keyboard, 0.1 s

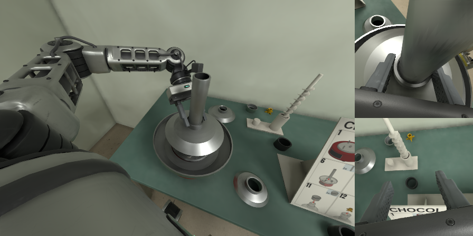R 525 136 223, 11 76 64, 98 1 -18, 63. L 57 275 266, 33 64 -70, -90 0 -43, 54. Base. Head 35 45. Camera 494, 0 71 71, 100 0 0

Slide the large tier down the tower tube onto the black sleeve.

R> z4 L> z10
